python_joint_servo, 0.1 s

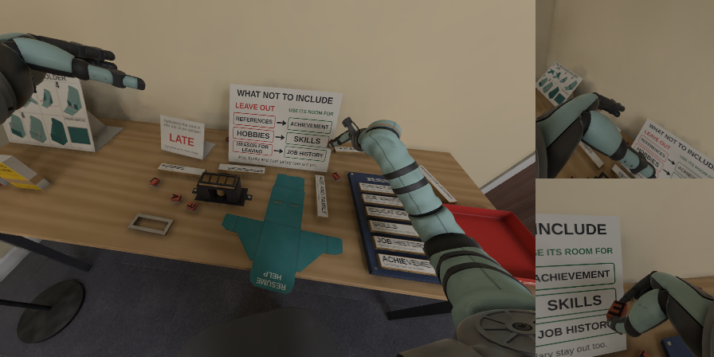R joints 32 47 -2 102 54 -85 108, 613 -357 955, 49 45 -75, 66 -75 -3, 14, tips 13 21 104, 13 56 105, 5 38 53. L joints 8 139 35 137 -134 46 -18, 440 118 1257, 54 -76 -36, -82 -57 -4, 81, tips 13 10 103, 18 -89 104, 3 -89 105. Torso joints 223. Base. Camera 153 -17 1343, 64 -15 -75, -19 -98 3
right.servo_j([0.564, 0.820, -0.032, 1.784, 0.949, -1.487, 1.883])
right.gripper.move(0.014)
right.move_thumb(0.013, 0.021, 0.104)
right.move_index(0.013, 0.056, 0.105)
right.move_middle(0.005, 0.038, 0.053)
left.servo_j([0.135, 2.423, 0.608, 2.393, -2.346, 0.795, -0.308])
left.gripper.move(0.081)
left.move_thumb(0.013, 0.010, 0.103)
left.move_index(0.018, -0.089, 0.104)
left.move_middle(0.003, -0.089, 0.105)
torso.move(0.223)
base.move(0.000, 0.000, 0.000)

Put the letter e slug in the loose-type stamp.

right.servo_j([0.621, 0.768, -0.096, 1.853, 0.960, -1.590, 1.957])
right.gripper.move(0.000)
right.move_thumb(0.014, 0.034, 0.101)
right.move_index(0.015, 0.043, 0.102)
right.move_middle(0.005, 0.037, 0.054)
left.servo_j([0.135, 2.422, 0.608, 2.393, -2.346, 0.795, -0.309])
